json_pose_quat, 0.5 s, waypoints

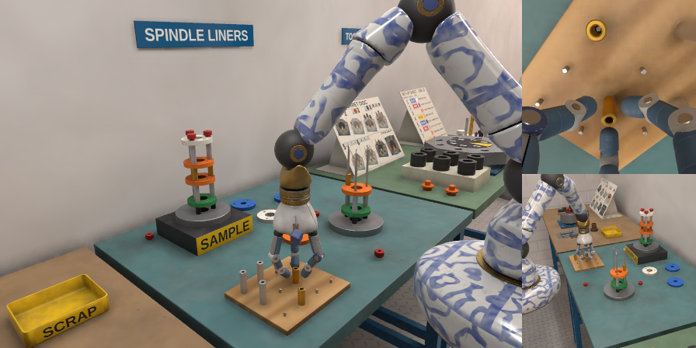R 405 234 867, 0 0 -100, 97 25 0, 26, tips 0 -21 147, 18 11 147, -18 10 147. Base. Camera -78 755 1289, 71 -64 -29, -68 -73 -4
{"arm": {"position": [0.405, 0.234, 0.867], "rotation": [0.001, 0.613, 0.790, 0.000], "gripper": 0.026, "thumb": [0.000, -0.021, 0.147], "index": [0.018, 0.011, 0.147], "middle": [-0.018, 0.010, 0.147]}, "base": [0.000, 0.000, 0.000]}

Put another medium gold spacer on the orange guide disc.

{"arm": {"gripper": 0.000, "thumb": [0.000, -0.010, 0.147], "index": [0.009, 0.005, 0.147], "middle": [-0.010, 0.006, 0.147]}}
